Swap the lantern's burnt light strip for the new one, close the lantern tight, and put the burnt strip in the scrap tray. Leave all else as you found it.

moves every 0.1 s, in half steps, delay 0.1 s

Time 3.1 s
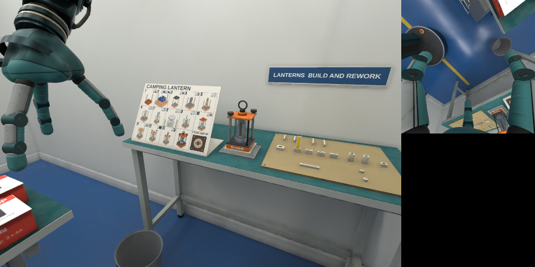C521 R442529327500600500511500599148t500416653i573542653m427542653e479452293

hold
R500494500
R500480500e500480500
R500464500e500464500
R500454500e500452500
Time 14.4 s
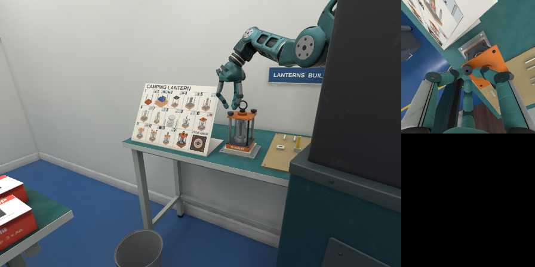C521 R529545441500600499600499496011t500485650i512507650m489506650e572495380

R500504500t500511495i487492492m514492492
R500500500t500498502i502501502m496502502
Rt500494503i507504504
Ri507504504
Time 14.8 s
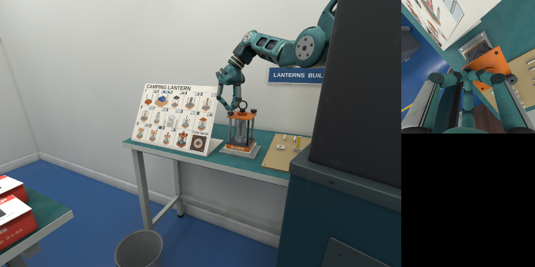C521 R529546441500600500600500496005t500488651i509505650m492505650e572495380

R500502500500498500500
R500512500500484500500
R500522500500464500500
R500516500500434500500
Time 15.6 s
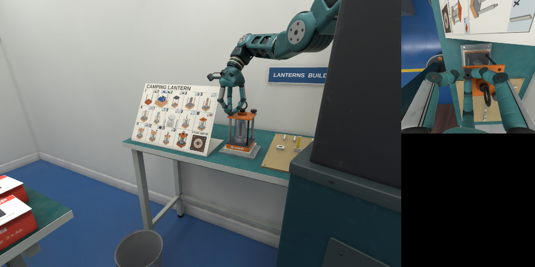C521 R529547441500600501577500563016t500483652i514508652m486508652e566480393

R500496498498488500500
R500492500498540500500i501501502
R500496500500582500500i501500501
R500498498500604500500
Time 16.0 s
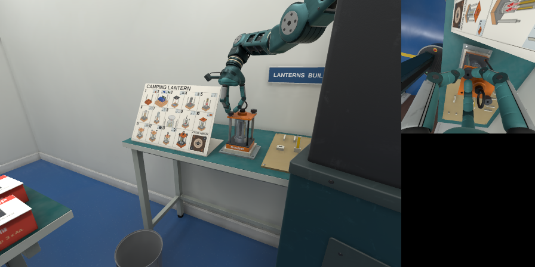C521 R529546441500600500579500561018t500483653i515509653m485509653e568486389

R501498494500610500500i499500499
R501502496500578500500t500500499
R498516498500518500500
R500518502500460500500
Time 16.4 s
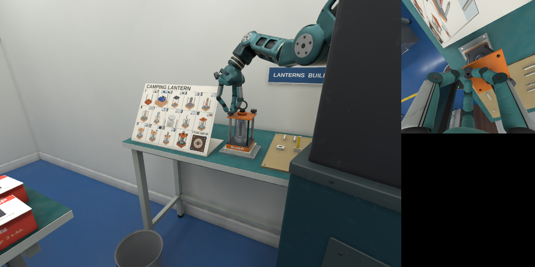C521 R529547440500600500600500502017t500483653i514508652m485509653e571494381

R500516502500418500500
R500514500498400500500i502501502
R498512500498400500500
R498512498498414500500m502499499
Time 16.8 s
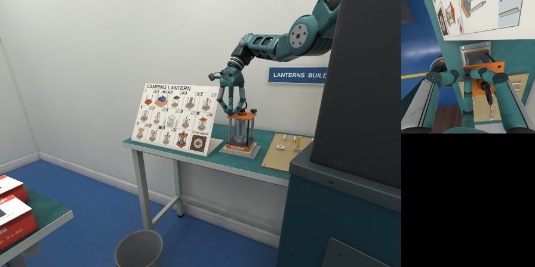C521 R530547441500600501583499556016t500482652i512507651m485509653e567482391

R499502496498462500500t500505498i497498499m508496496
R501494496496514499500
R500494498498562500500i496498498
R500496498500594500500t500503499i496497498m507496497
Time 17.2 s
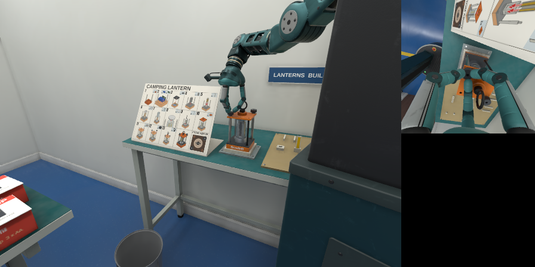C521 R529547441500600500575499567011t500486651i512507651m487507651e568484390

R501496496500608500500t500497502i503502502m498501501
R499498496500600502500t500496502i504502502m497502501
R498510498500548502500t500497502
R498520500500488500500i502501501m498501501
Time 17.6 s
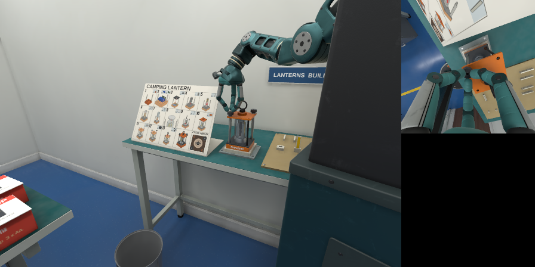C521 R529546440500600500600500502016t500483653i514508652m486508652e572495380

R500516502500436500500
R500514500498406500500t500500499
R500514500498398500500t500501499
R498514500498404498500i503502503
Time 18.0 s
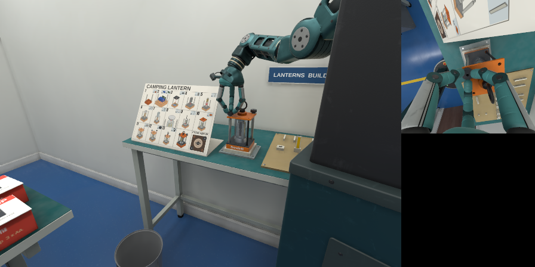C521 R529547441500600501588500548016t500482653i512507651m485509653e568485390

R498508498496436497500i504502503
R501496494496486499500i505503504m501499500
R503494496498538500500t500502500
R502494498500580500500i502501500
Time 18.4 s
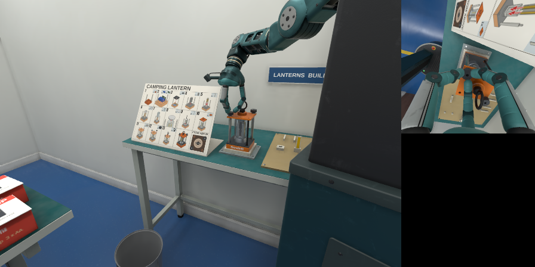C521 R529547441500600501570499571018t500483652i515509654m485509653e567482391

R503496496500604502500i499499499m501499499
R501498494500610502500t500499500
R499504496500576502500t500499500i499499499
R498516498500518500500m499500500
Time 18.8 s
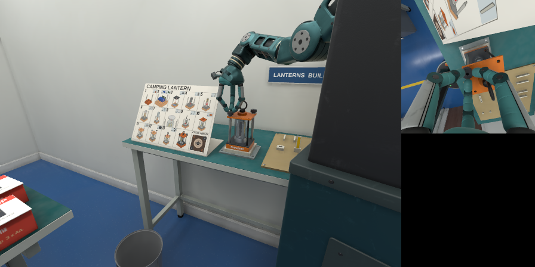C521 R529546441500600500600500507017t500483652i515509653m486508652e572495380

R500520502498460498500
R500514502498418498500
R500514500498400500500
R500514500498398500500m499500501
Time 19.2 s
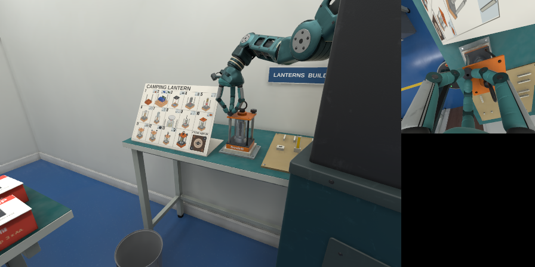C521 R529547441501600501592499540016t500483652i514508651m486508652e569486388

R500510500498414500500i501501502
R500500498498464500500
R500494498496508499500
R500494498498516500500i502501502
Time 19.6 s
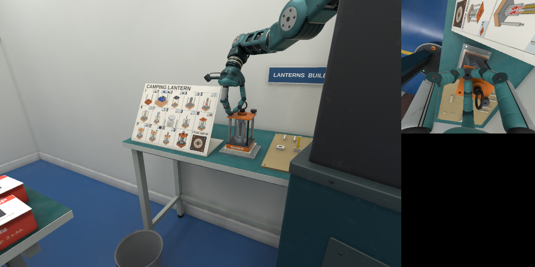C521 R529547441500600501567499574017t500483652i514508652m485509653e566480393

Ri501500500
R501496496i500500499
hold
hold
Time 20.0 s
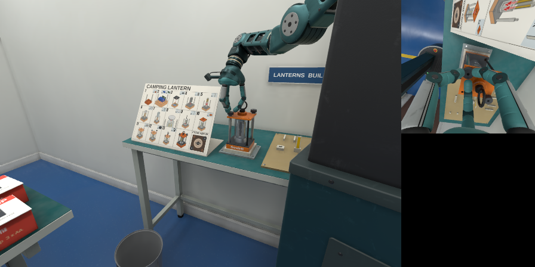C521 R529546441500600500571499570018t500483652i515509653m485509653e566481392

R502502502500546500500
R502502502500592500500
R503500496500608502500
R501500496500600502500
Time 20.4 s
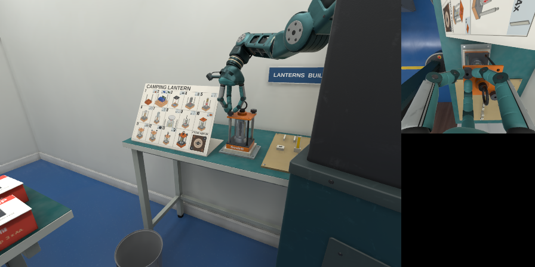C521 R529546441501600500594499534018t500483652i515509652m485509653e570491384

R499510496500550502500
R498518500500488500500
R500516502500436498500
R500512500500404498500i500500501
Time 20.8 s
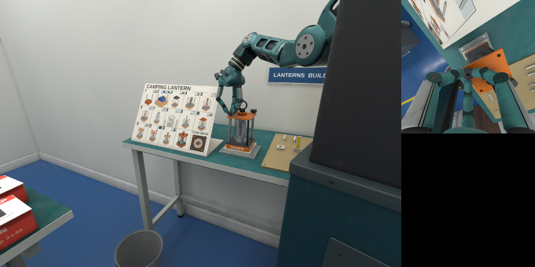C521 R529547441500600500599500514018t500483652i515509652m485509653e571492384

R500510500498398500500m501499500
R500510500498402500500
R500504500498434500500m502499499
R500494498498486500500
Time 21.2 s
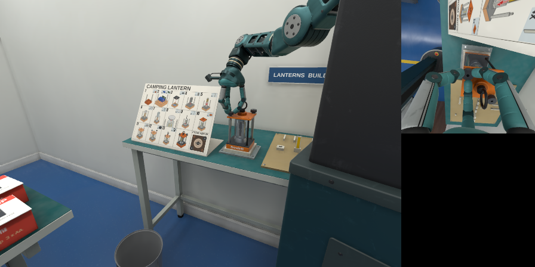C521 R529547441500600501567499574019t500483652i515509653m484509653e565478394

R500490500498540500500t500501501
R502494498498582500500m502499499
R503498496500604500500
R503498494500612500500m500500501
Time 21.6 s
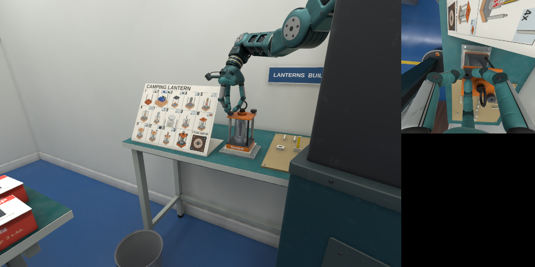C521 R529546441501600500590500544017t500484653i515509653m486508652e570489386

R501504496500578502500t500500499
R498516500500518502500m499500500
R498518502500460500500
R500514502500416498500t500499500
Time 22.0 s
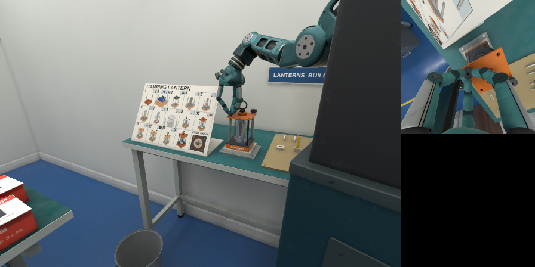C521 R529547441500600500600500508016t500484652i514508652m485508653e571493382

R500514500500398498500t500499501
R498514500498400500500
R500510498496414499500
R502500498498460500500t500498502m502499500
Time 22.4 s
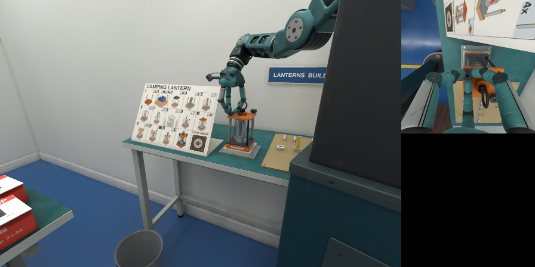C521 R529547441500600501572500569018t500484652i515509653m484509653e566478394

R502492498498514498500
R502492498498564498500t500498501m503498499
R503496496500594500500m502499500
R503498494500608502500
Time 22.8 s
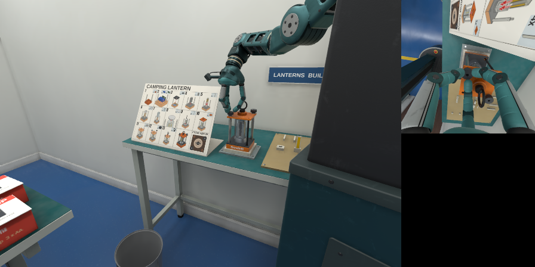C521 R529546441501600500585499553017t500483653i515509653m486508652e569488387

R501500496500602502500t500501499m499500500
R498510498500550500500
R498518500500488500500
R500516502500436500500
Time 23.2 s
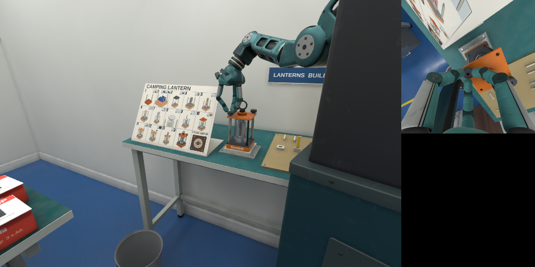C521 R529547441500600500600500504017t500484652i515508653m486508652e571494381

R500514500498404500500
R500512500498396500500
R500512500498402498500
R500506500498436500500t500500501
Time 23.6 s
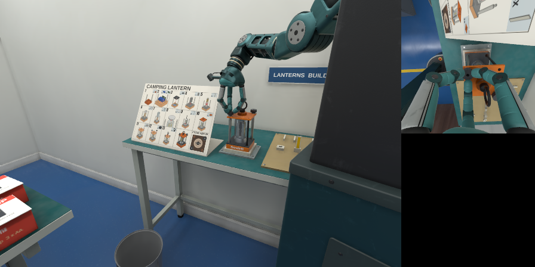C521 R529547441500600501577500564017t500483652i514508652m485509652e566480393

R500496498498488500500t500500501
R500492498498540500500
R502494498498580500500
R502496498500604500500
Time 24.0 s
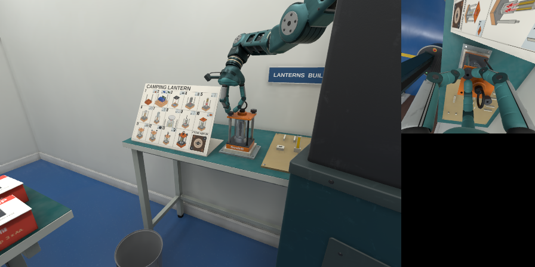C521 R529546441500600500579500561018t500483653i515508653m485509652e568486389

R501498496500610500500
R499504496500578502500
R498516498500518502500
R500518500500460500500
